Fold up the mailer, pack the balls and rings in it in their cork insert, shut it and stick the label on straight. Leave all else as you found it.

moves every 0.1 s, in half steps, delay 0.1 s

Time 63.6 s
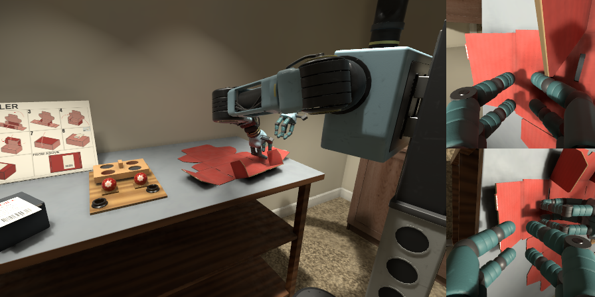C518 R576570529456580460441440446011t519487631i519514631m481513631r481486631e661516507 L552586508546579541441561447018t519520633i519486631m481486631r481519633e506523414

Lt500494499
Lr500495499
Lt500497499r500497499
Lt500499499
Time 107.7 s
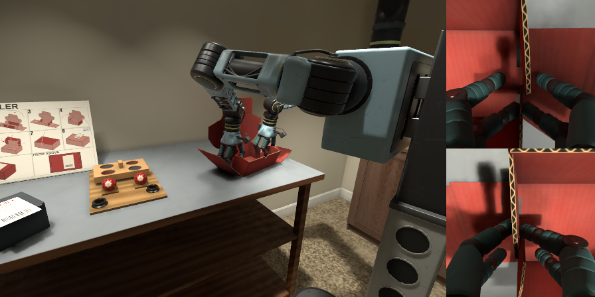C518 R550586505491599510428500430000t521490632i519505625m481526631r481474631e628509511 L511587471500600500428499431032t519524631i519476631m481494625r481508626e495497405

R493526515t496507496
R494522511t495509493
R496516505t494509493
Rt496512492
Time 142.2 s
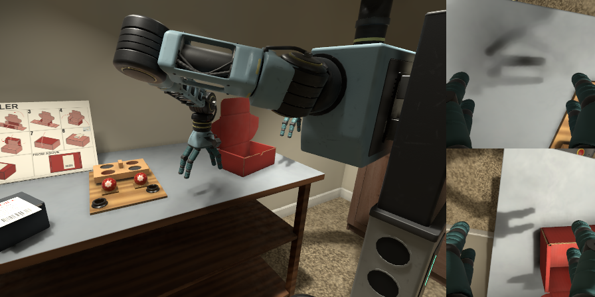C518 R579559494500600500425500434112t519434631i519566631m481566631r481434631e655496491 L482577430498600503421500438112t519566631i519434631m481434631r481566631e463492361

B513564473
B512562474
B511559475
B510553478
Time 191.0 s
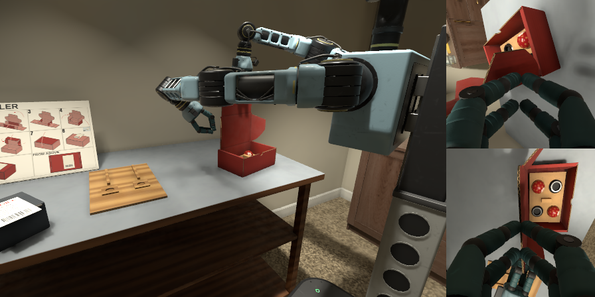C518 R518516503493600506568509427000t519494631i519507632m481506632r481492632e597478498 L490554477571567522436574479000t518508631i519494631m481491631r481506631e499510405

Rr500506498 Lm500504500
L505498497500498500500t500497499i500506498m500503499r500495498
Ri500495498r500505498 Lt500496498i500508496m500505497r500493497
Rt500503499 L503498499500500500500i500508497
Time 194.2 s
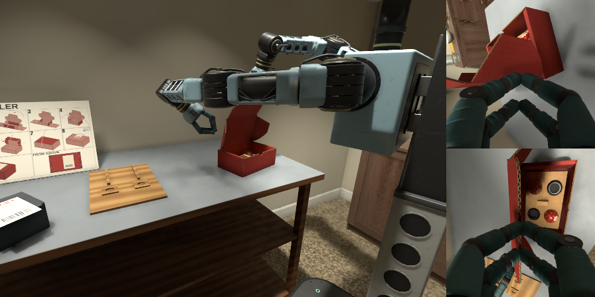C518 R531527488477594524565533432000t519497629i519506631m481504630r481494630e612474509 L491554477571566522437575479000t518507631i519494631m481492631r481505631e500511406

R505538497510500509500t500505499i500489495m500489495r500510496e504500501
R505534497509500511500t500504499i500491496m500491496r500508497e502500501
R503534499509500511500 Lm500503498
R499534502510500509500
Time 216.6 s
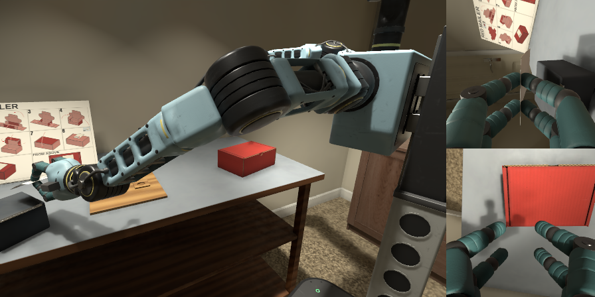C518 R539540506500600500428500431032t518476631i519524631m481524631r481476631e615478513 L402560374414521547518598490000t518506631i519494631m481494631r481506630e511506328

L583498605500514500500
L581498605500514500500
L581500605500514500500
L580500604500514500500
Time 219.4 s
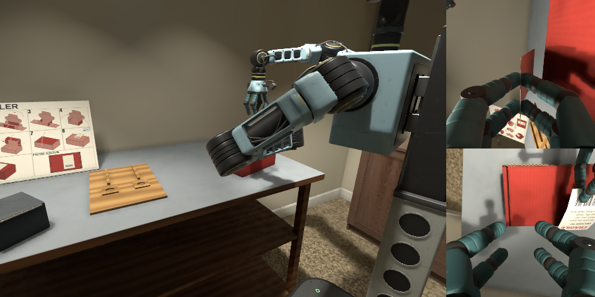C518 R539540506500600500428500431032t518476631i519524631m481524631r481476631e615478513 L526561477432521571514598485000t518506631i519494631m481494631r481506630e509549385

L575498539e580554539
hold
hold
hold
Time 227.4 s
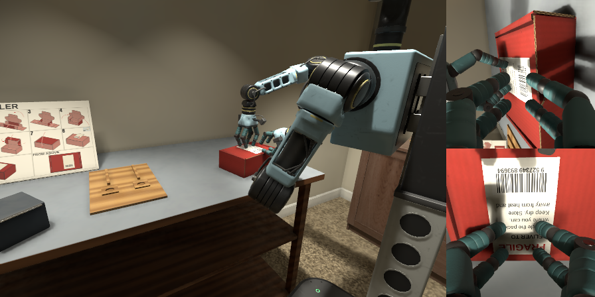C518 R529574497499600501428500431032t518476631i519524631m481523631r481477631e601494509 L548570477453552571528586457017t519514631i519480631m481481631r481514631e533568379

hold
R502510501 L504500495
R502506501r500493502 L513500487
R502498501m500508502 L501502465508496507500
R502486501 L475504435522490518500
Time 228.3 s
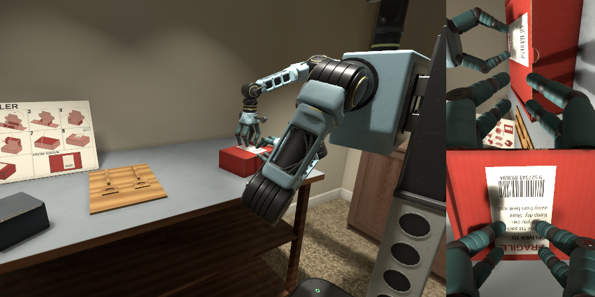C518 R531571495500600500427500431032t519476631i519524631m481529632r481471633e602492509 L540571460440529575517596477017t519514631i519480631m481481631r481514631e528564361

R508522494m500496499 L448512420533484528500e474456437
R503516499 L471508453520492517500
R503500499 L489502484
R505486497
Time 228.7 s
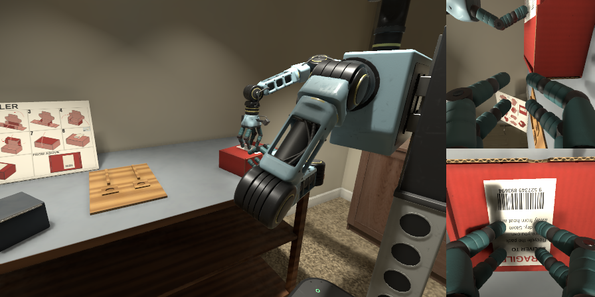C518 R532574494500600500427500432032t519476631i519524631m481525631r481474631e603492510 L531572447432506573504600495017t519514631i519480631m481481631r481514631e523556348

R514480488m500498500
R528484473m500499500
R531500470
R521516480
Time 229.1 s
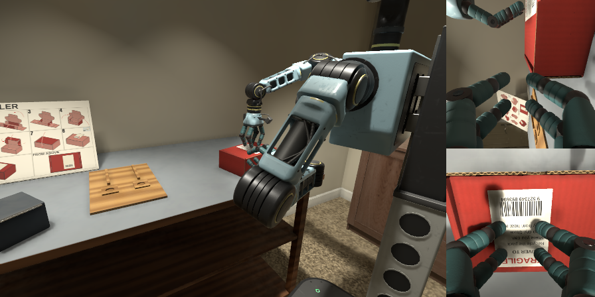C518 R535571491500600500427500432032t519476631i519524631m481524631r481475631e604490511 L531572448432505573503600496017t519514631i519480631m481481631r481514631e523556348

R509522492
R503518499
R503500499
R505484497
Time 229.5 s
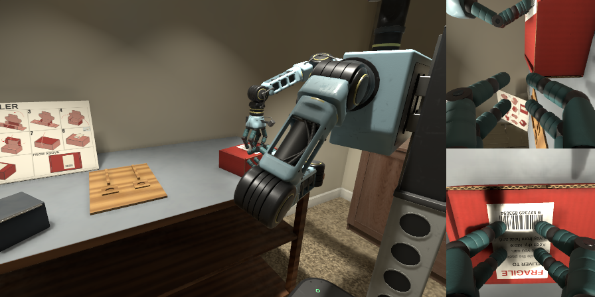C518 R537574489500600500427500432032t519476631i519524631m481524631r481475631e605491511 L531572447432505573503600496017t519514631i519480631m481481631r481514631e523556348

R511478491
R521482480
R523500476
R516518484
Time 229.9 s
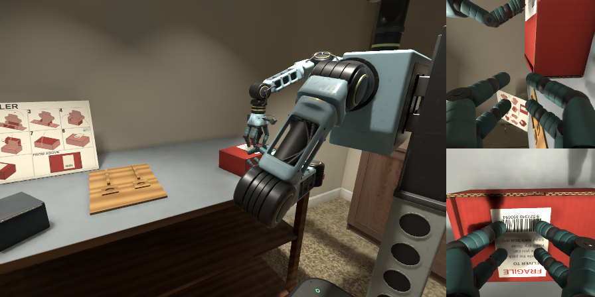C518 R539571487500600500427499432032t519476631i519524631m481524631r481476631e606489511 L531572448432505573503600496017t519514631i519480631m481481631r481514631e523556348

R506524496
R503518499
R503500499
R506484496
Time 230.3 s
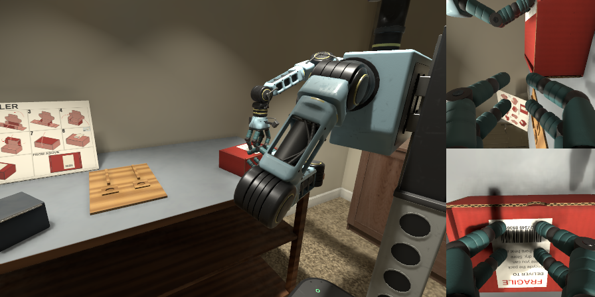C518 R540574486500600500427500432032t519476631i519524631m481524631r481475631e606489512 L531572447432505573503600496017t519514631i519480631m481481631r481514631e523556348

R506462496500500500500m500501500
R506442496
R505444497
R505464497
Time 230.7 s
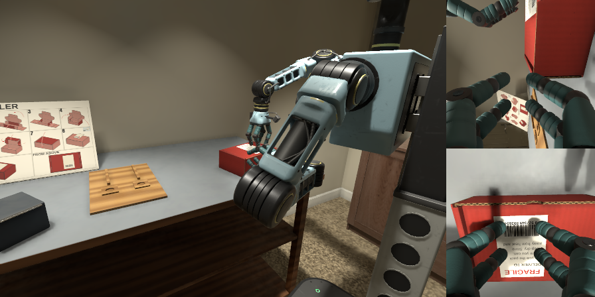C518 R541567485500600500427500432032t519476631i519524631m481524631r481476631e607487512 L531572448432505573503600496017t519514631i519480631m481481631r481514631e523556348

R503486499
hold
hold
hold
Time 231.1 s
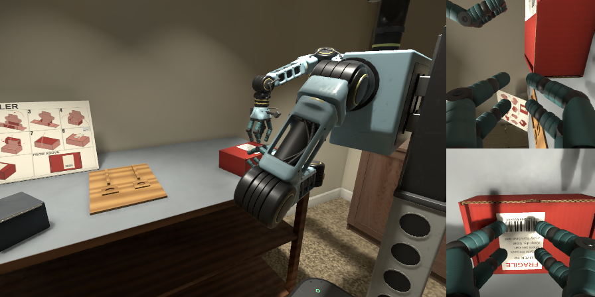C518 R541564485500600500427500432032t519476631i519524631m481525631r481476631e608485512 L531572448432505573503600496017t519514631i519480631m481481631r481514631e523556348

R517464512t500487500i500512500m500512500r500488500 L493484489500488500500t500514501i500492500m500492500r500514500
R535434528t500476500i500524500m500524500r500476500 L483470480502476501500t500526501i500480500m500480500r500526500
R563430552t500477500i500523500 L476460475502466501500t500533500i500472500m500472500r500533500
R584452570r500484500 L475458473500464500500
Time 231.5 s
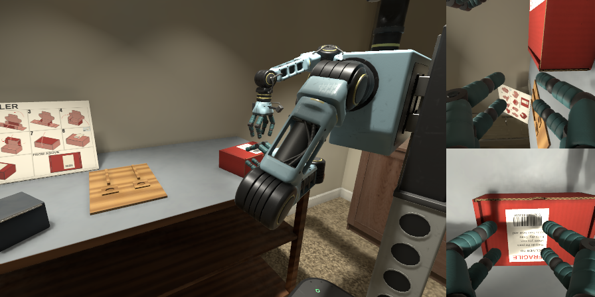C518 R544557488499600500427499432060t519461632i519537631m481538631r481463631e612482513 L529569445426505567504600496044t519530632i519470632m481471632r481528632e524556348

R598470580e608484536 L475458475500464500500m500485499
R601476584i500503500 L475456475500464500500r500507499
R601476584 L473458474500464500500e528524518
R596476580 L475460475500466500500e535526514
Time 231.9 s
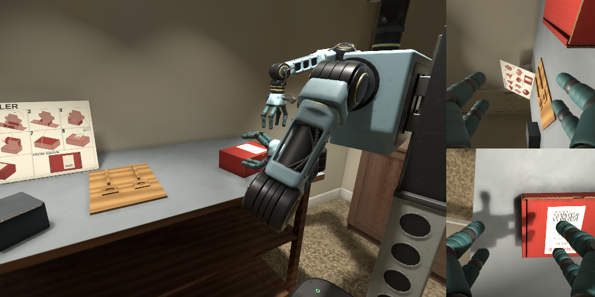C518 R561551502499600500427499431080t519452631i519548631m481548631r481452631e631479519 L523561441413505549505600497080t519548631i519452632m481452631r481548631e527560350

R567484553 L483472482500476500500e529520507
R534492526 L493486489
hold
hold
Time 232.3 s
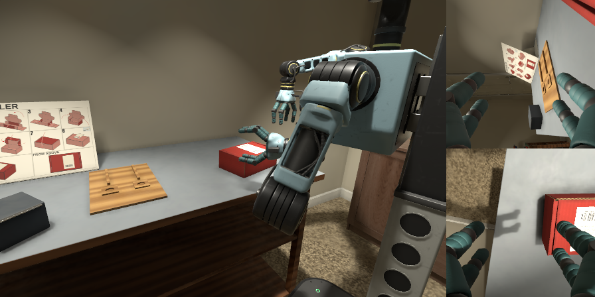C518 R571549511499600499427499431081t519451631i519548631m481548631r481452631e646480522 L521557438407506537505600497081t519549631i519452631m481451631r481549631e532563352

hold
hold
hold
hold
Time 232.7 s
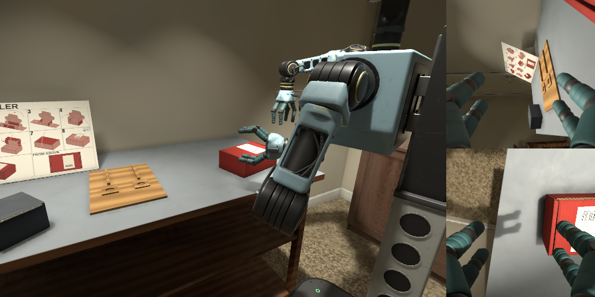C518 R571549511500600500427500432081t519451631i519548631m481548631r481452631e646480522 L520557437407506537505600498081t519549631i519452631m481451631r481549631e532563352

hold
hold
L503498499
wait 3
L501500498
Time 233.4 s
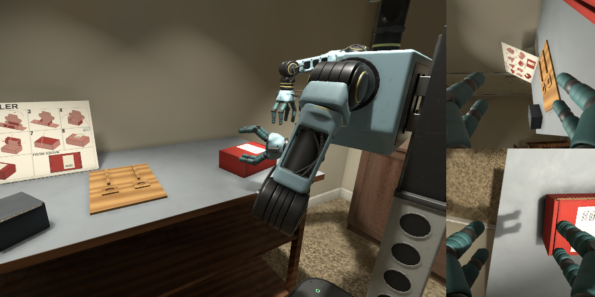C518 R571549511500600500427500432081t519451631i519548631m481548631r481452631e646480522 L520557437407506537505600498081t519549631i519452631m481451631r481549631e533563352

hold
hold
hold
hold
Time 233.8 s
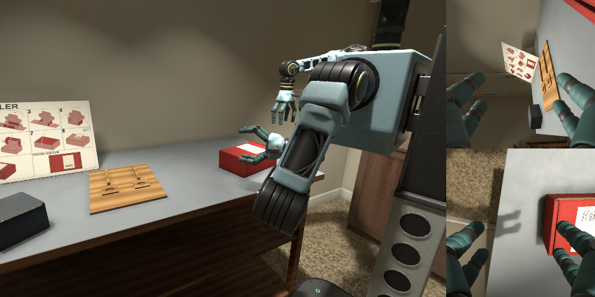C518 R571549511500600500427500432081t519451631i519548631m481548631r481452631e646480522 L520557437407506537505600498081t519549631i519452631m481451631r481549631e533563352

hold
hold
hold
hold
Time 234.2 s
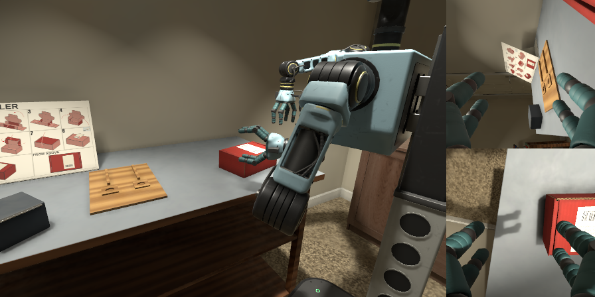C518 R571549511500600500427500432081t519451631i519548631m481548631r481452631e646480522 L520557437407506537505600498081t519549631i519452631m481451631r481549631e533563352

done
